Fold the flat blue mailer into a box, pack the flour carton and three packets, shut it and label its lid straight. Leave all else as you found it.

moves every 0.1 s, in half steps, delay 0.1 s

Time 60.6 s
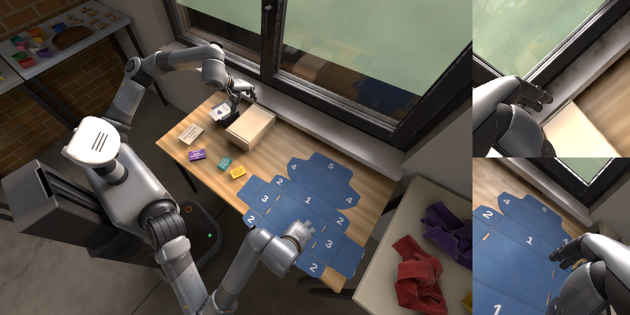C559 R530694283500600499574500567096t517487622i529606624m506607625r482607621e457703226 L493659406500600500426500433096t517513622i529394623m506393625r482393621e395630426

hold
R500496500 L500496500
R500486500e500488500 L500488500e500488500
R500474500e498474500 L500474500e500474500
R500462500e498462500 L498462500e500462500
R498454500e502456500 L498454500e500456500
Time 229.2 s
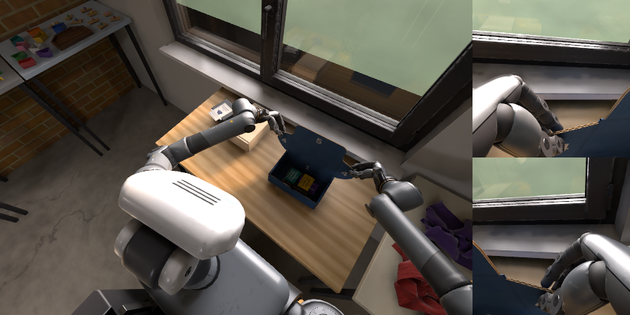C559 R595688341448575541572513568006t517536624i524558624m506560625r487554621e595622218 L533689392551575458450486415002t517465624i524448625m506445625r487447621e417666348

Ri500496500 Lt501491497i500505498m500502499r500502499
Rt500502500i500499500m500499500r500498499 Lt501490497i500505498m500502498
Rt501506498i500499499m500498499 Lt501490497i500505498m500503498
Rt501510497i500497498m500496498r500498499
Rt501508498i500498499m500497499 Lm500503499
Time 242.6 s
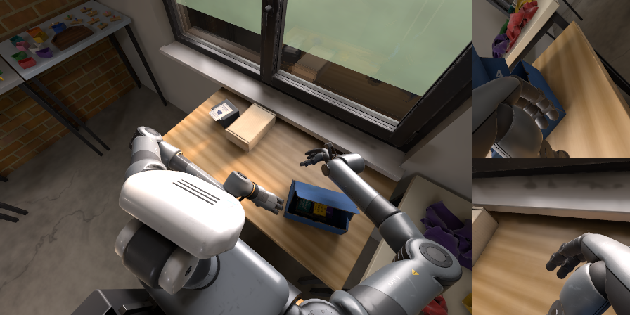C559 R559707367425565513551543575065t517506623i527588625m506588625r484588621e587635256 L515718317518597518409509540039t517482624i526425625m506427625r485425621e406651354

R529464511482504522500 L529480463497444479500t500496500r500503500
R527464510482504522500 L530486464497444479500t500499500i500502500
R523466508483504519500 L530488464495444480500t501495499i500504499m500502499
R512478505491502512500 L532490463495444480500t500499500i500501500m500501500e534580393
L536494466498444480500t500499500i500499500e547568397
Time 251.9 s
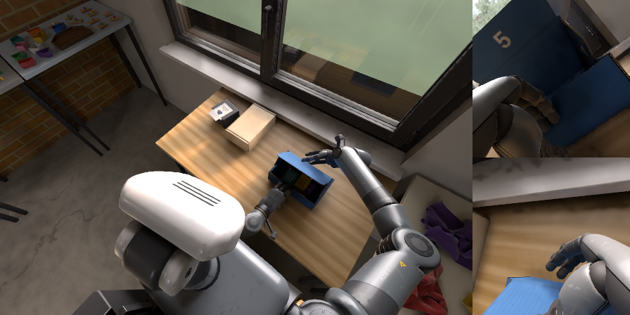C559 R560709368414549511545566561062t518509624i527587625m506587625r484588621e583639262 L533726333543576548449565443029t517476624i526430624m506431624r485430621e414687315

R494502494505498493500t498497500 Lm500498500
R496500498t498496500
Rt497496500 Lm500497501
hold
R497502499502498499500t496496500
R494504497505498493500
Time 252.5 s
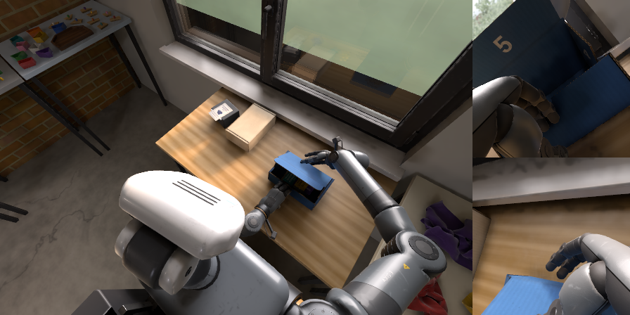C559 R559709368415552511547562563063t518507624i527587625m506587625r484588621e584638260 L533726333543576548449565443030t517476624i526430624m506431624r485430621e414687315

R491504492509496488500
R491504492511496487500t497497499 Lm500497501
R492506493511496487500
R492506493510496485500
R493506492510496485500e508482493
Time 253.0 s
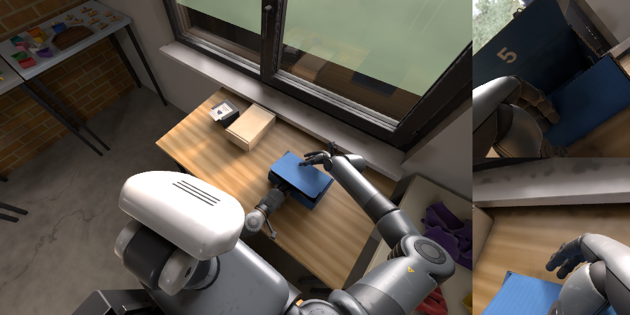C559 R558710367421559514551551569065t517506623i527587625m506587625r484588621e586636258 L533726333543576548449565443030t517476624i526430624m506430625r485430621e414687315

R493506492509496488500
R494504494507496489500t497498500 Lm500497500
R494506494505498493500
R496504498 L493500504t500503500i500498500m500494500r500497500
L455498519499506503500t500508500i501492500m500487500r499492500
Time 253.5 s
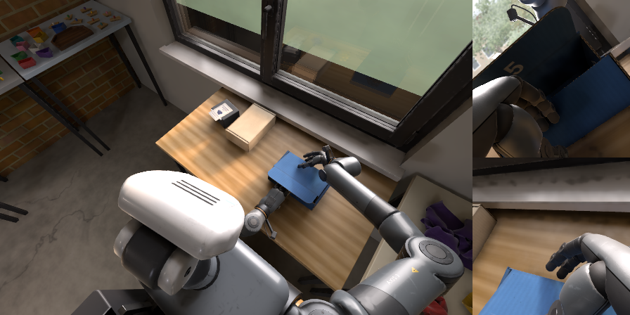C559 R557711366426565516553542573064t517507624i527587625m506587625r484588621e588633256 L533726333543576548449565443030t517477624i526430624m506430624r485429621e414687315

L418496538498512508500t500510500i501491500m500485500r499491500
L404490550498524513500m500492500
L413484557499534519500m500501500e408396580
L423480560499544523500e424374589
L432474559499548526500e441360582
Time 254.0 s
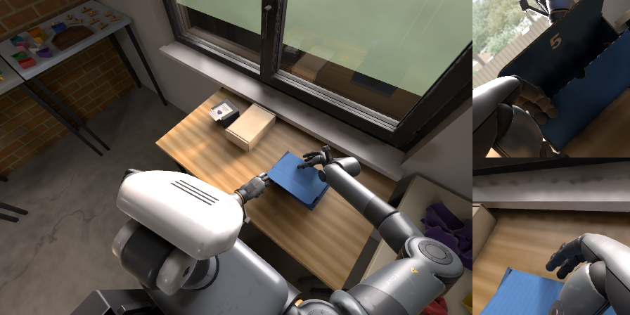C559 R557711366426565516553542574065t516505624i527587625m506587625r484588621e588633256 L512723344543582539431557455051t517486624i527421624m506418625r484420621e395671327

Rt498500500 L442466551498548529500
L452458541498550529500
L468454525498550529500
Rt499501500 L480454514498550529500
L490450503499550526500
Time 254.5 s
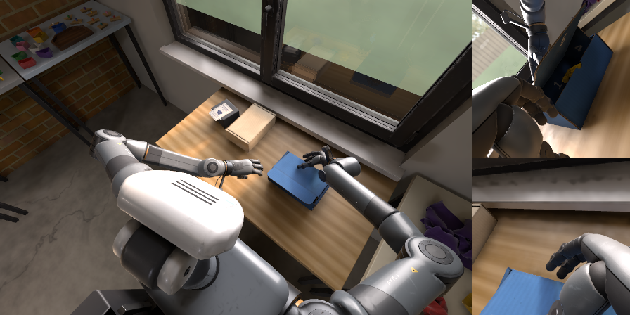C559 R557711366426565516553542574065t516505624i527587625m506587625r484588621e588633256 L499713354533593519406535493050t517487624i527420624m506420625r484420621e385636344

R502504499501500497500 L496446498499550526500
R499506498505498493500 L498444497498550529500
R495506496507498489500t499502500 L498444497498550529500e527462524
R494508494509498488500 L497444495498550529500e525486520
R494508494509498488500 L497448495497546527500
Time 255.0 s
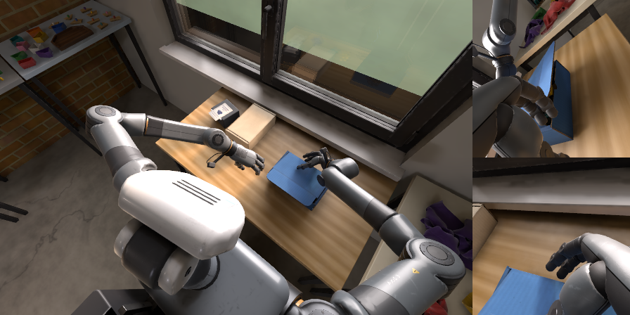C559 R557712365429569518555536575065t517506624i527587625m506587625r484588621e588633255 L497699353514599507408510537050t517487624i527420624m506420625r484420621e390618352

R495506496505498493500e501506495 L499468498498528517500
Rt498501499 L502490499499510507500
L502500499
hold
Rt498500500 L506502494
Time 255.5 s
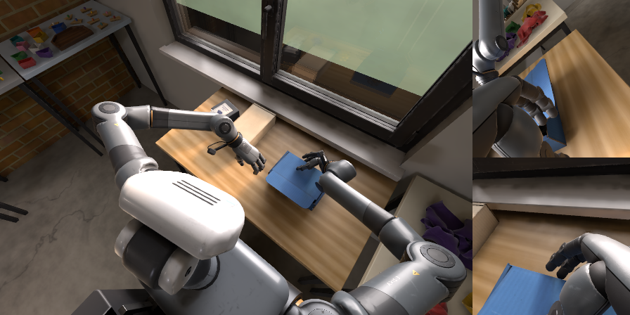C559 R556712365432571519555532577063t517507623i527587625m506587625r484588621e588634254 L497693352504600505415501553050t517487624i527420624m506420625r484420621e394617355

L532506468502502499500
R501502497501498497500 L560510440
L573512426501504497500
L573514426501504497500
R500504500500500500500t498499501 L564530434503506498500
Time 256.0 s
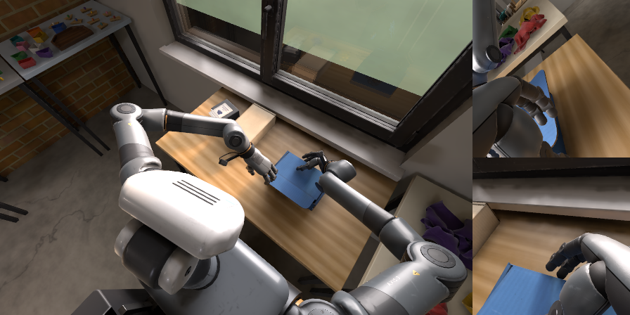C559 R556712365432571519555531578063t517508623i527587625m506587625r484588621e588634254 L509695339505600506416501555050t517487624i527420624m506420625r484420621e403624360

Rt498498501 L552550445503506498500
L531576466504510495500
R499504498t498498500 L511592487506514494500
Rt500498500i500501500 L503592501505512497500
Rt501505500i500498500m500498500 L505578509503508498500
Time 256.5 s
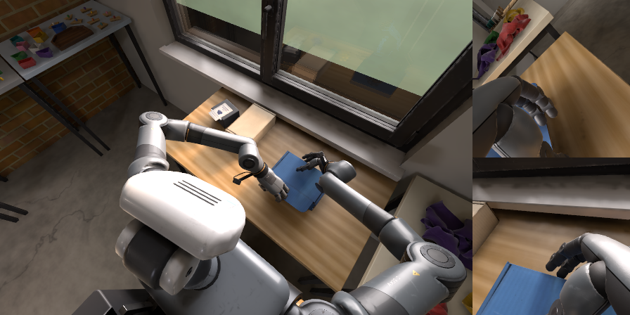C559 R556713364432571519555531578065t515506624i527587625m506587625r484588621e588634254 L519713330509599509422501562049t517487624i527420624m506421624r484420621e417639363

Rt502511500i500494500m500496500r500498500 L512560516
Rt502517499i499491500m500495500r500497500 L516546523r500499501
Rt501496500i500502500m500501500r500499500 L511528519
Rm500503500r500501500 L500516509501500502500r500498502
Ri501506500r500500501 L485514490504498500500r500497502
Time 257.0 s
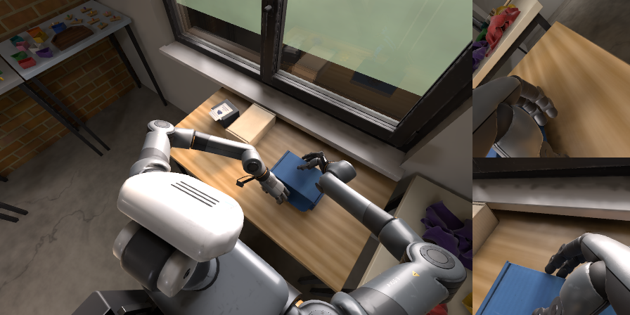C559 R556712365433571519555531578055t517514624i527584625m506586625r484588621e588634254 L522724332511599510424502565050t517487624i527420624m506420625r485422620e420647361

Rt500496499i500502499r500499500 L468514472506498499500r500497502
Rr500497500 L462508462505498497500
L465498462504500495500
L477494476502500496500
Rr500497500 L491496492502500499500r500501499e497490502
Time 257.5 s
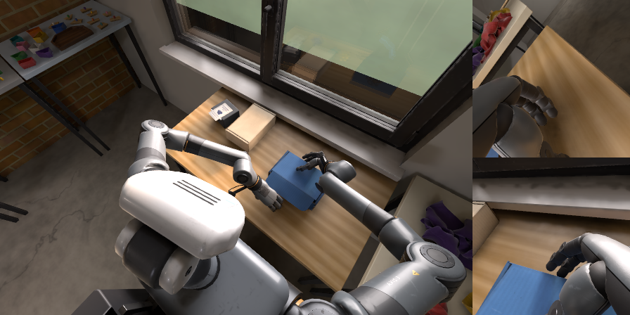C559 R556713365432571519555531578064t517507623i527587624m506588625r484588621e588634254 L514726325514598515424502565050t517487624i527420624m506420625r484419622e415646360

hold
Rm500499500 L502500499
Rr500497500
hold
hold
hold
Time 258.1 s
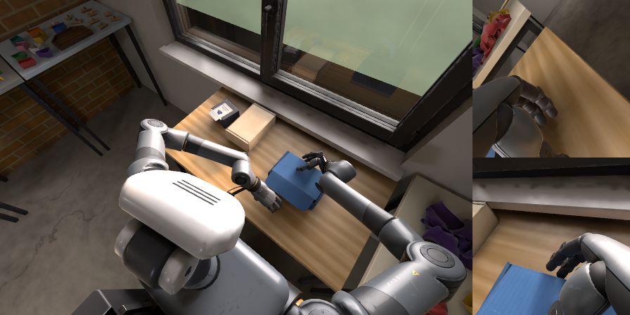C559 R556713365432571519555531578064t517506624i527587624m506587625r484587621e588634254 L514726325514598515424501564050t517487624i527420624m506420625r484420621e414644360

Rt499500501
hold
R497500499r500498500
Rt499501500
Rr500499500
L501492502
R500500500t499501499 L502476503500498500500
L507474508
R501500502499500503500 L513484515
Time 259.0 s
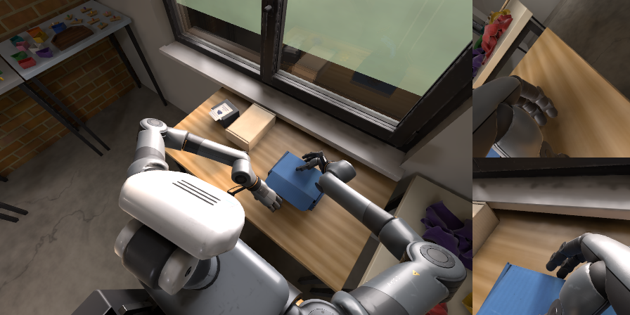C559 R556712365432571519555531578064t517506624i527587624m506587625r484587621e588634254 L514723325514598515423501564050t517487624i527420624m506420625r484420621e414643361

R501498502498500504500r500499500 L518492520
R504496502495502507500 L517492518
R505498504493504511500 L515488519
R505498504489504513500 L516488521
R505498504487504514500t499499501e494490517 L521488525
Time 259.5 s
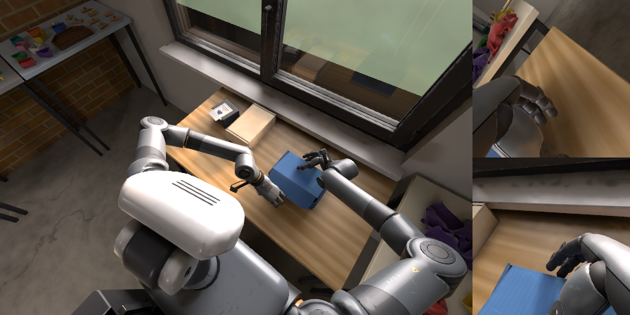C559 R556712365429568517554537576063t517508623i527587624m506588625r484589621e588632256 L517720328514598515424501564050t517487624i527420624m506420625r484420621e416643362

R505498504487504517500r500495500 L525486527
R505498504485504518500t499498500r501493500 L527484531
R502502503485504518500 L529482534
R502502503487504514500r501491500 L530480536498496501500
R498504501488502511500t497499500r501491500 L529480534497496502500
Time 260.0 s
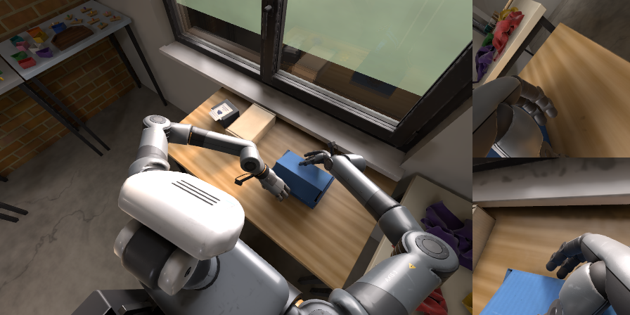C559 R558709367419558513549554569064t518507624i527587624m506587625r483591621e586633259 L523716334515598515424501565050t517487624i527420624m506420625r484420621e419642363

Rr501490500 L525480532496496505500
R490510494501498495500t494500500 L522482527492498507500
R487512489510498485500 L517484518491498508500
R485514486513496479500t492502500 L510488510490496506500
R486514487517494477500t492503500e510472494 L503494505493496504500
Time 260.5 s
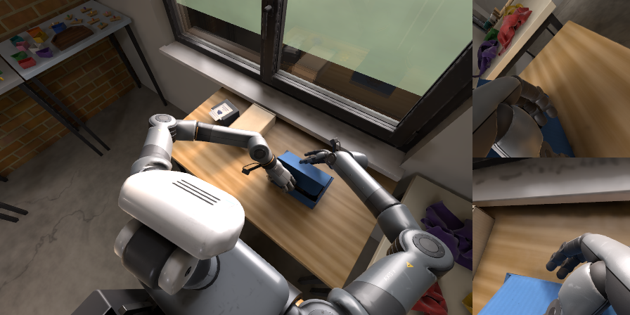C559 R558709367418557512548555568067t520503624i527587624m506587625r484584621e586634260 L528713340509599510424500565050t517487624i527420624m506420625r484420621e424642364

R486514487517494477500t493504500r500497500e509472495 L500498500495498503500
R488514486516494479500r500498500 L498500497
R488516486514494480500r500499500 L495500496497498502500
R488518486514494480500t494503499r500499500 L493500492
R488520486512496481500t494503499r500499500 L491498489498498501500r500499500
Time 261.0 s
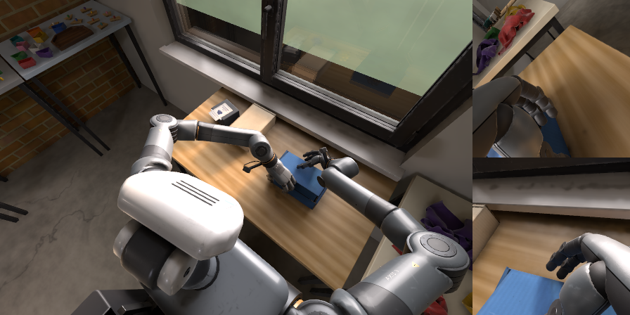C559 R556711366431570518554534577064t517506624i527587624m506587625r484585621e588628257 L527712339505600506423501564050t517487624i527420624m506420625r484420621e424643364

R492516491508498486500r500499500 L491498489
L494498494
R499506498503500498500t498501500r500499500
hold
Rt499500500 Lr500501500
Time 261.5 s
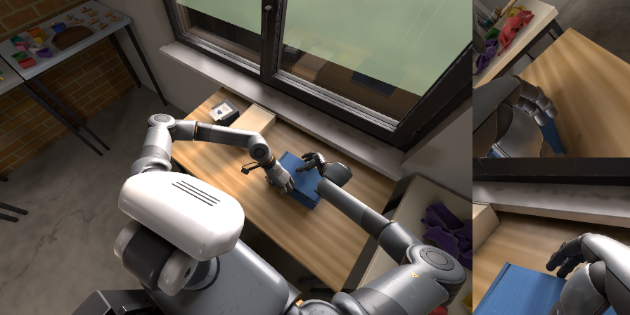C559 R555713364438575522556523580063t514508623i527587624m506587625r484586621e589636252 L525712337505600505423501563050t517487624i527420624m506420625r484419621e423642364

hold
Rt500500499r500499500 L506490506498500501500
Rt500499500r500500501 L515470519494496506500
Rt501499500 L528466537491494505500
L539482556492496502500
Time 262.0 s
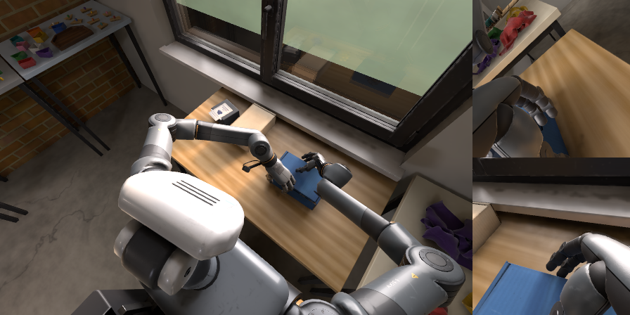C559 R555713364438575522556522580063t515507623i527587624m506587625r484587621e589636252 L527709339503600503422501563050t517487624i527420624m506420625r484420621e424641364

R505490504 L533508550495500503500
R514466513t500499501 L519532529498500501500
R532444507503490494500t501499501e510428513 L505544509
R546438488508472482500t501500500r500500499 L498542501
R552444478512464477500r500501499 L499528498
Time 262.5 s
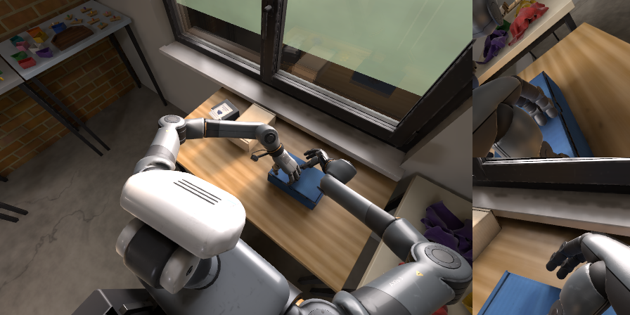C559 R558707366438576521554521582064t516506624i527587624m506587625r484586622e590629253 L533712348501600498421502561050t517487624i527420624m506420625r484420621e431645364

R550458479510470481500e494398513 L497518499
R544470484506476483500e499446494
R535476485507478484500t500501500i500498501m500499500r500499500 L497518502t500498500
R536478482508472482500t500506500i499492501m500494500r501493500
R543478478509462476500t500512500i499488500m500488500r501488500
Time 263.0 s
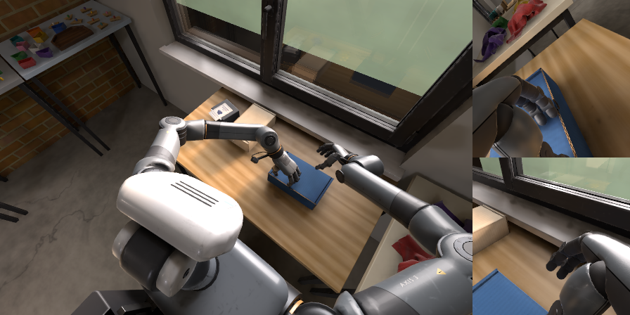C559 R570696360448584512532506595064t516507623i527587624m506587625r484587621e591611252 L533714348501600500421501561051t517487623i527420624m506420624r484420621e432646364

R545480479511454471500t501505500i500498500m500499500r501494500
R545484481513452470500t501516498i499493499m500496499r500495500
R543484482513454470500t500501500i500497500m500496500r500497500e504520482 Lt499497501
R544486480511454471500t500502500m500495500e502512487
R544486480511454471500t500502500i500497500m500499500e501510490
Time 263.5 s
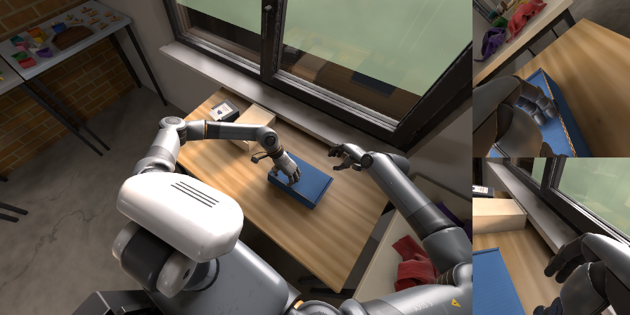C559 R582691353467594505492492599039t517521623i526575625m506578624r485577621e594620243 L533714348501600500421501561051t517488623i527420624m506420624r484420621e432646364

R544488480514454471500t501514498i499492499m500498499e501512495
R545488481514454471500t500499500i500501500m500499500 Lt499497500
R544488480511454471500i500503500
R532492484509466479500
R516496496504484491500
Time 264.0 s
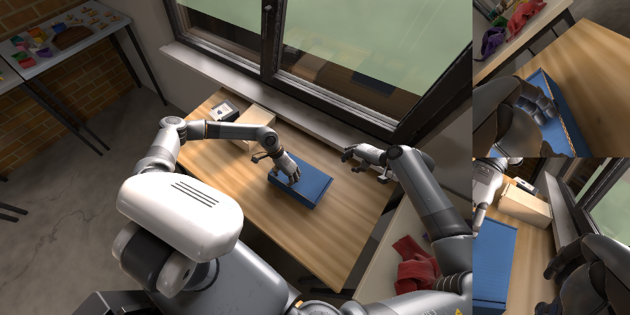C559 R595687347490599507449489585036t517522623i526573625m506575625r485575621e594623240 L533714348501600500421501561050t517487624i527420624m506420624r484420621e432646364

hold
R500502504 Lt499496500i500499501
hold
hold
hold
